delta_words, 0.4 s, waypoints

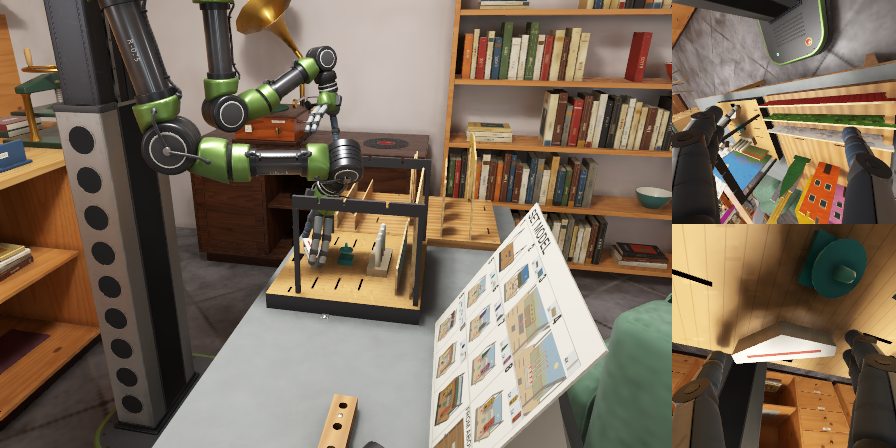R -57 486 1063, -27 96 -6, 22 0 -97, 126, tips 0 -75 145, 12 74 147, -12 74 147. L -35 329 1502, -12 83 -55, 51 53 68, 126, tips 0 75 146, 12 -74 147, -12 -75 147. Base. Camera 529, 0 38 93, 100 0 0

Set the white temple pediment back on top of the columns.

R left 4 down 10 tipaway 0t500499500i500500500m500500500 L right 0t500500500i500500500m500500500 B500500500
